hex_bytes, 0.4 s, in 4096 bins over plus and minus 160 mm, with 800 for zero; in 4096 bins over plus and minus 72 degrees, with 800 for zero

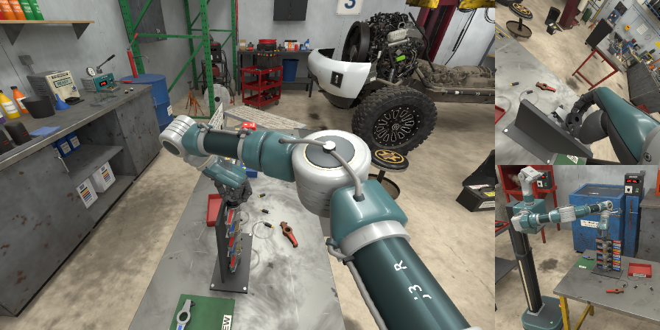R -41 405 454, 0 100 1, 100 0 2, 20, tips 16 30 125, 24 63 125, 6 66 125, -10 43 56, -22 42 50. Base. Camera 1508, 0 55 84, 100 0 0

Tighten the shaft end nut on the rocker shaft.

8067F07F67FE80195CF28800800800800800800800800800800800800800800800804800800
